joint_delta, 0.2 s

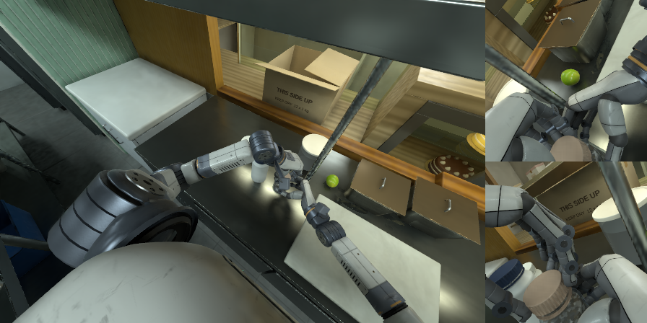R joints 29 26 -72 82 33 5 79, 417 104 105, -8 93 -36, 99 11 7, 46, tips 15 17 124, 20 76 125, 3 78 125, -13 77 122, -28 72 109. L joints 20 34 -32 119 37 -77 9, 414 95 153, 1 1 -100, -81 58 0, 39, tips 16 -18 124, 22 -71 126, 4 -74 125, -12 -65 121, -28 -68 109. Torso joints 719. Head 37 54. Camera 98 44 650, 46 35 -81, 61 -80 0

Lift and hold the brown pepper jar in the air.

R501502501503500500500485t502545483i500474493m500485496r501492499l500500500 L569539490392767530163485t499483497i499511498m500503499r500501500l500500500
